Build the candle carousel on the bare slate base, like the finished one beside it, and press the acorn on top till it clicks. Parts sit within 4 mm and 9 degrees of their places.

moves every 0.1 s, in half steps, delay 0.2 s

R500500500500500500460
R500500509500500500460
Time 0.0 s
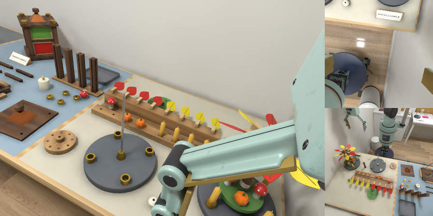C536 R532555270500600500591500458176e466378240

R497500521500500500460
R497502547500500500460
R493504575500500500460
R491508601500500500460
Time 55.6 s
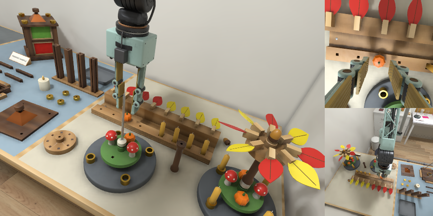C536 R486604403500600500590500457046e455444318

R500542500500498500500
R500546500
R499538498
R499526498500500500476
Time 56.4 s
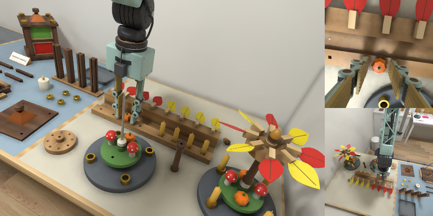C536 R486615403500600499591500458038e457448323

hold
R500498500
R500488500
R500474500
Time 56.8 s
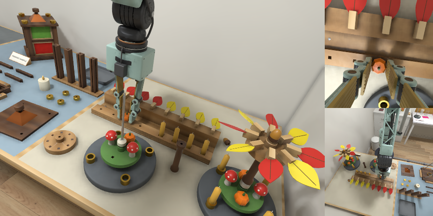C536 R486615403500600499591500458033e457448323

R500460500
R499452498
R490456489
R477462476500502500500
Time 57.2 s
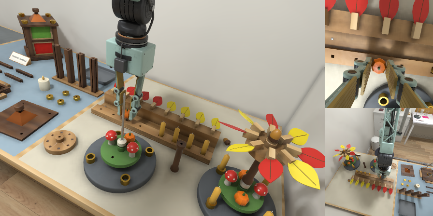C536 R486609403500600500591500458033e456445320

R453474456
R434480437500502500500
R418482418498504501500
R412480410
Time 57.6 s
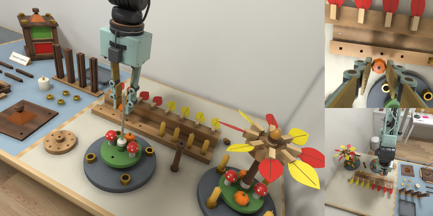C536 R482602398500600501590500457033e452439314

R412480410497504504500
R421480415
R449482421496504504500
R482484424
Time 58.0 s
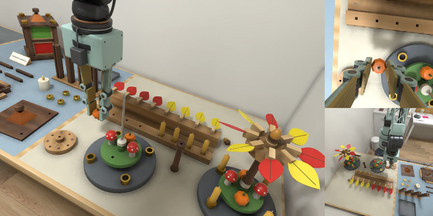C536 R462598379501600503589500455033e439426297

R528486427
R566486431495502503500
R591488440496504502500
R596492451
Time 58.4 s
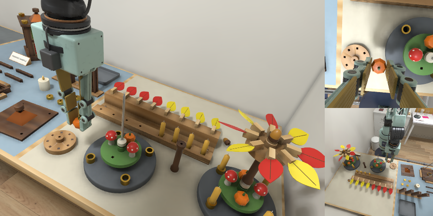C536 R459595365500600502589501454033e438421289

R585494464
R567496473
R546498481
R530498489
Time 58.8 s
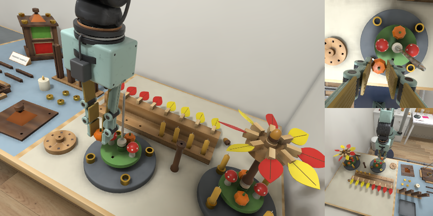C536 R477593354498600502588503452033e447419282

R516498496
hold
hold
hold
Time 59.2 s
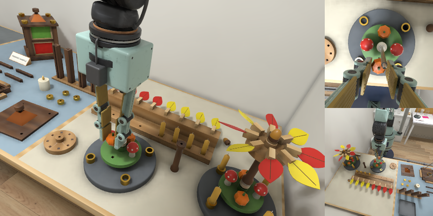C536 R484592352499600501588501452033e450419281

R500512500
R499524498
R499540498
R497544499
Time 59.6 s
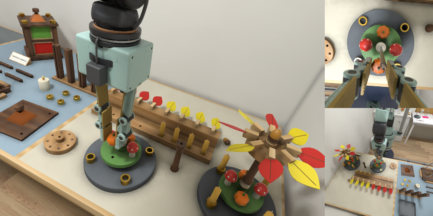C536 R484594351500600500588500452033e450420283

R498540501
R500528500
R500520500
R500514500
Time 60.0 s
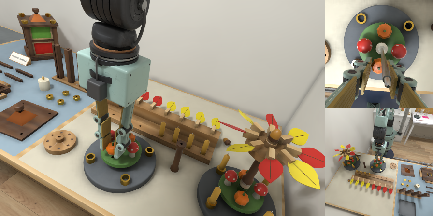C536 R483602351500600500588500452033e453423288

R500506500
hold
hold
hold
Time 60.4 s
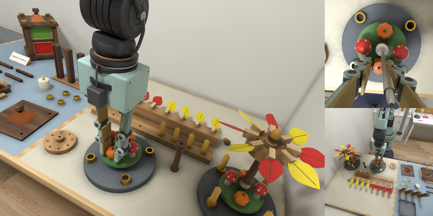C536 R484605351500600500588500452033e454424289

R500504500
R500508500500502500512
R500508500
hold
hold
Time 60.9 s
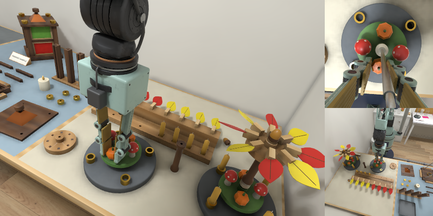C536 R483606351500600500587500451035e454425290

R500498500
R500488500
R500472500
R502450499500498500500
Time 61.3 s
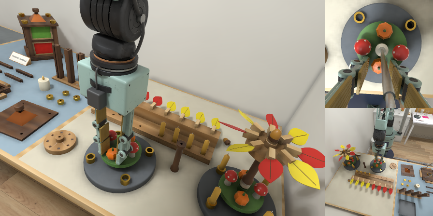C536 R483605351500600500587500451045e454424289

R504438496498496501500
R518442486496488502500
R536456477495478503500
R560468472490462503500
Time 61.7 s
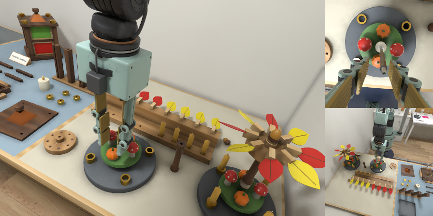C536 R485594350500600500589500455045e451420282

R579474475487448502500
R594484495483438502500
R600494512482432500500
R599506533481430498500
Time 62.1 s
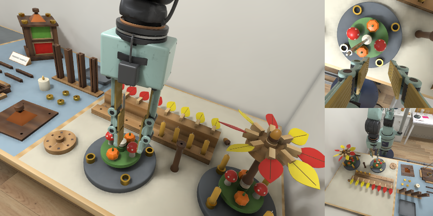C536 R497588346498600494598501481045e454420279

R591510539481432494500
R581512540485440492500
R567512535488448490500
R556508527491458491500
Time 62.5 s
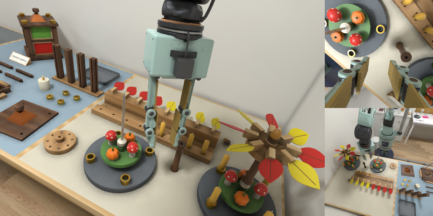C536 R518589353504598481594502533045e466430292

R542508526494466492500
R531506516496478493500
R518504509499486494500
R509504504
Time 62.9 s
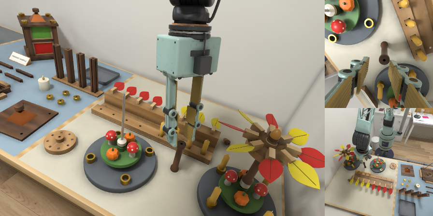C536 R527590357512597478584502554045e468433297

hold
hold
hold
R500510500
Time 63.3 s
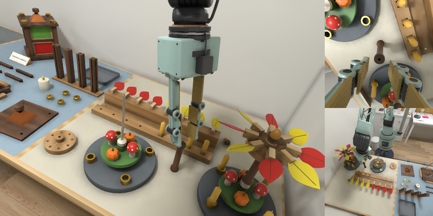C536 R529591358515597479582500557045e468434299

R500524500
R500542500
R500554500
R500562500
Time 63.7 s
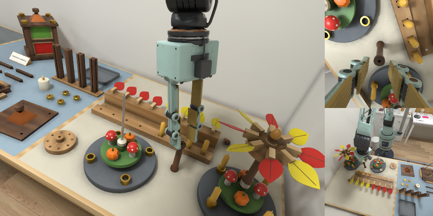C536 R529594358515597479582500557045e469435299

R500566500
R500564500
R500564500
R500558500
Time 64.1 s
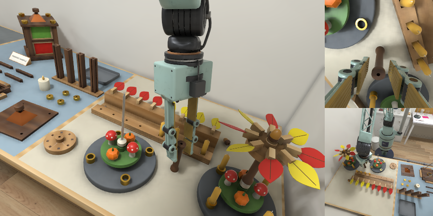C536 R529608358515596478582500557045e474442307

R498552501
R498536501
R500522500502498499469
R502510499
